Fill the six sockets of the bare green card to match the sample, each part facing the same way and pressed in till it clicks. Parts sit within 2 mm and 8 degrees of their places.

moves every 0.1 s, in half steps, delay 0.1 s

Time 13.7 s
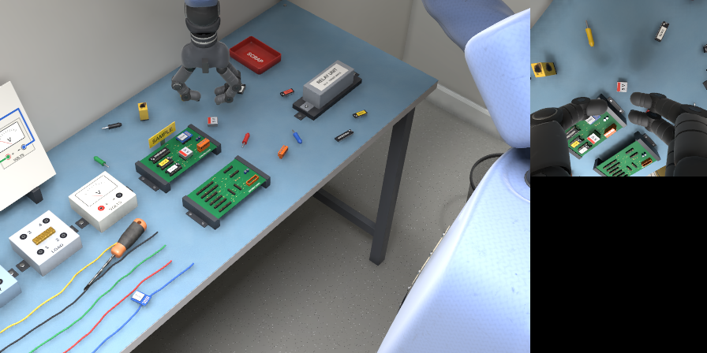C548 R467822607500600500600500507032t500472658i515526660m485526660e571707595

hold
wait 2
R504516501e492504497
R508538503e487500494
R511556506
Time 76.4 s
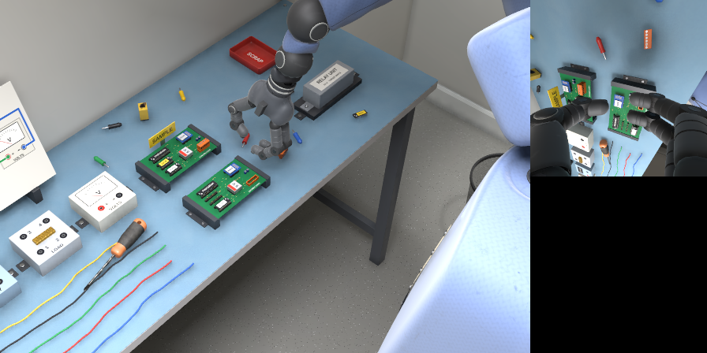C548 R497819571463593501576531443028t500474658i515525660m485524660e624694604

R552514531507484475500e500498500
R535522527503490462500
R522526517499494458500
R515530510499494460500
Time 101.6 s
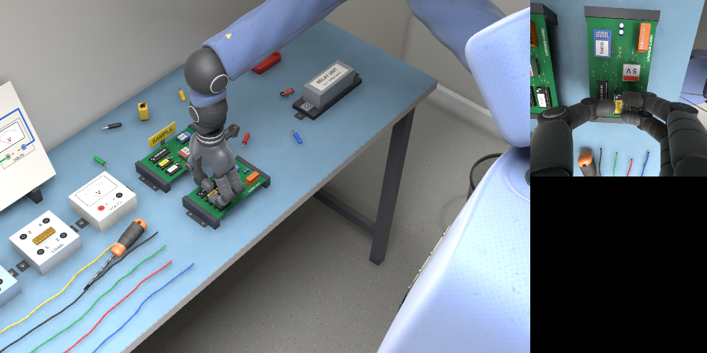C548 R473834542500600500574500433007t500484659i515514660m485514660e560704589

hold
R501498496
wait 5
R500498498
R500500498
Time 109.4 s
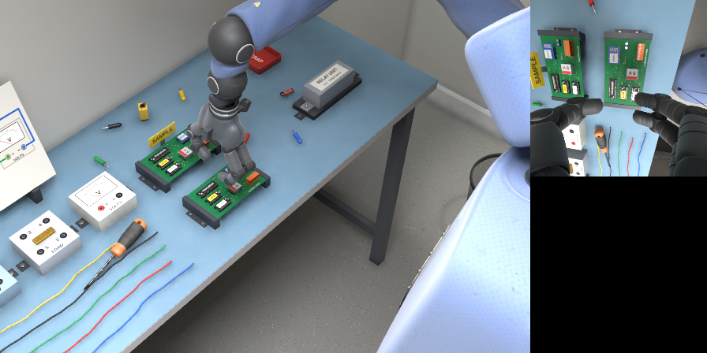C548 R476813546486599504574513434045t500465660i515533660m485533660e576693595

R532444563501500508500
R532466561503500510500
R528482550509500525500
R526494536513500540500
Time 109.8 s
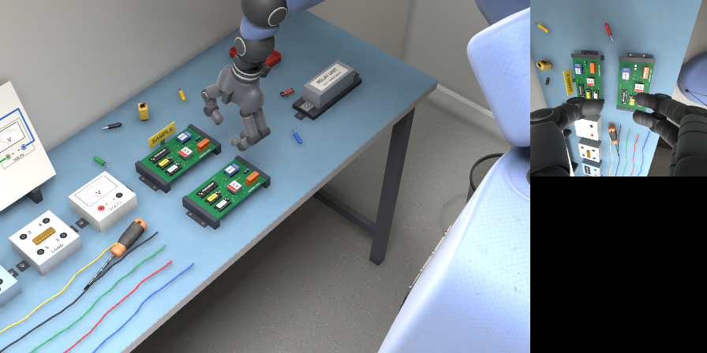C548 R482800560477597506572522434045t500465659i515533660m485533660e596688600

R523502523514500546500
R518508516514500546500e630572521
R513516512512500544500e617576513
R509516507509500536500
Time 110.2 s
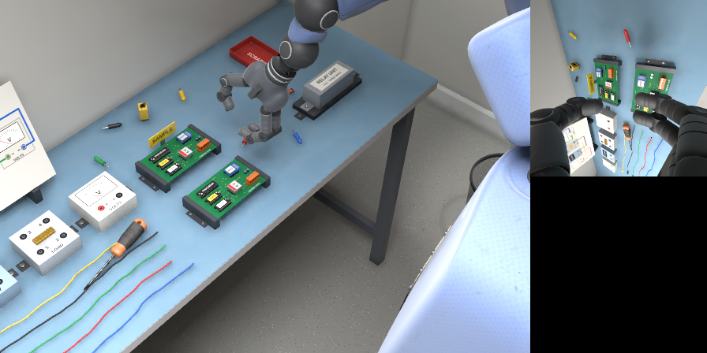C548 R486800567448584515561549438045t500465659i515533660m485533660e622699605

hold
R500500498501500506500
R497498494
hold
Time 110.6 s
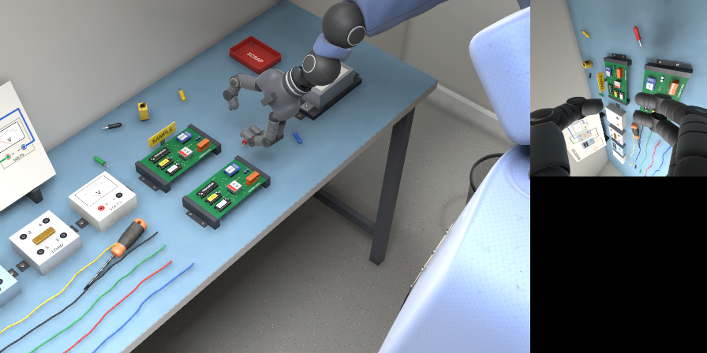C548 R487802568436575519552560440045t500465659i515533660m485533660e633707606

hold
hold
hold
hold
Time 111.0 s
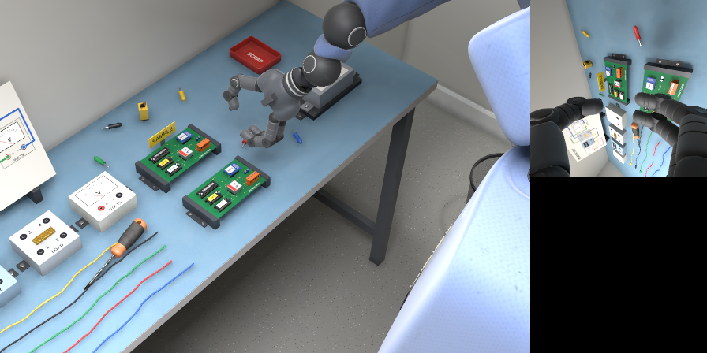C548 R487802568436574519552560440045t500465659i515533660m485533660e634708606

hold
hold
hold
hold
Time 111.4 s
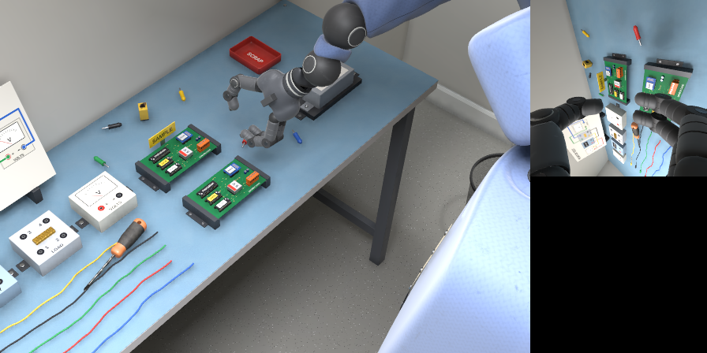C548 R487802568436574519552560440045t500465659i515533660m485533660e633708606

hold
hold
hold
hold
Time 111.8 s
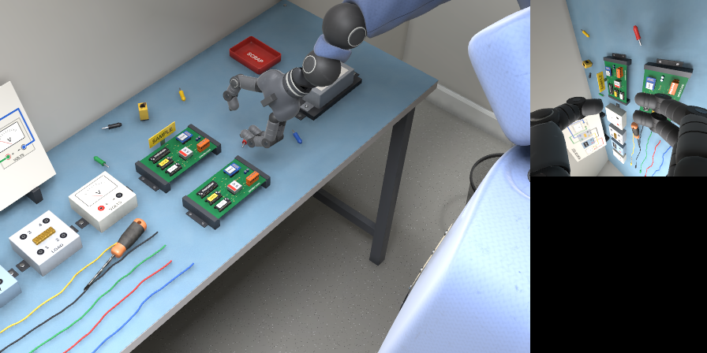C548 R487802568436574519552560440045t500465659i515533660m485533660e633708606

done
